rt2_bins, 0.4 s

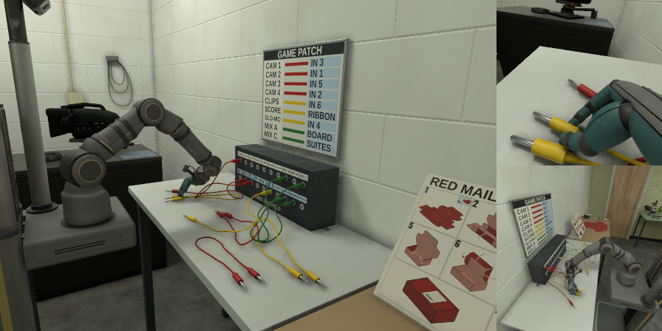R 413 199 11, -58 16 -80, 27 96 -1, 5, tips 14 22 104, 14 44 105, 6 37 56. Base. Camera -21 -1065 459, 50 83 -24, 86 -51 1

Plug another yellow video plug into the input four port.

0 139 119 170 121 125 75 255 127 121 131 127 134 132 128 129 126 128 128 128
